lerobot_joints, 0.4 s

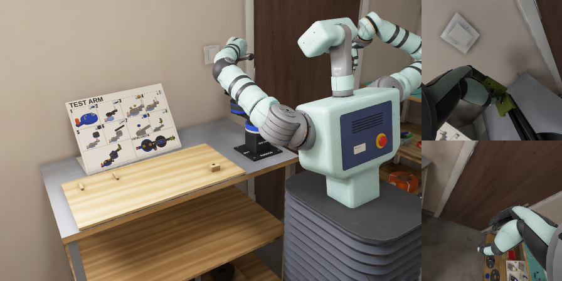R joints 152 117 -92 134 -132 132 -161, 339 -360 321, 0 1 -100, 91 -42 0, 44, tips 12 11 104, 18 68 106, 3 68 106. L joints 121 34 -90 57 107 -78 73, 690 34 250, 6 0 -100, -100 3 -6, 0, tips 13 -31 104, 21 -43 106, 6 -43 105. Torso joints 194. Base. Camera -696 898 692, 80 -44 -41, -50 -86 -5
{"right_j1.pos": 151.8, "right_j2.pos": 117.2, "right_j3.pos": -92.5, "right_j4.pos": 133.9, "right_j5.pos": -131.6, "right_j6.pos": 132.1, "right_j7.pos": -161.2, "right_grip.pos": 55, "right_thumb_x.pos": 12.4, "right_thumb_y.pos": 10.6, "right_thumb_z.pos": 104.3, "right_index_x.pos": 17.6, "right_index_y.pos": 67.8, "right_index_z.pos": 105.7, "right_middle_x.pos": 3.3, "right_middle_y.pos": 67.5, "right_middle_z.pos": 105.5, "left_j1.pos": 121.1, "left_j2.pos": 33.8, "left_j3.pos": -90.0, "left_j4.pos": 56.7, "left_j5.pos": 107.4, "left_j6.pos": -77.9, "left_j7.pos": 73.2, "left_grip.pos": 0, "left_thumb_x.pos": 13.2, "left_thumb_y.pos": -31.1, "left_thumb_z.pos": 104.4, "left_index_x.pos": 20.8, "left_index_y.pos": -43.1, "left_index_z.pos": 105.7, "left_middle_x.pos": 5.8, "left_middle_y.pos": -43.3, "left_middle_z.pos": 105.4, "t1.pos": 194.3, "forward.pos": 0.0, "left.pos": 0.0, "turn_left.pos": 0.0}

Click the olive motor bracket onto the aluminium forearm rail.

{"right_j1.pos": 151.9, "right_j2.pos": 117.2, "right_j3.pos": -92.5, "right_j4.pos": 133.8, "right_j5.pos": -131.6, "right_j6.pos": 132.1, "right_j7.pos": -161.2, "right_grip.pos": 55, "right_thumb_x.pos": 12.5, "right_thumb_y.pos": 10.6, "right_thumb_z.pos": 104.2, "right_index_x.pos": 17.6, "right_index_y.pos": 67.8, "right_index_z.pos": 105.7, "right_middle_x.pos": 3.3, "right_middle_y.pos": 67.5, "right_middle_z.pos": 105.4, "left_j1.pos": 120.4, "left_j2.pos": 34.2, "left_j3.pos": -90.0, "left_j4.pos": 57.6, "left_j5.pos": 106.6, "left_j6.pos": -77.1, "left_j7.pos": 73.0, "left_grip.pos": 0, "left_thumb_x.pos": 16.0, "left_thumb_y.pos": -51.2, "left_thumb_z.pos": 96.3, "left_index_x.pos": 17.5, "left_index_y.pos": -33.2, "left_index_z.pos": 101.7, "left_middle_x.pos": 4.6, "left_middle_y.pos": -32.6, "left_middle_z.pos": 99.4, "t1.pos": 194.2, "forward.pos": 0.0, "left.pos": -0.1, "turn_left.pos": 0.0}
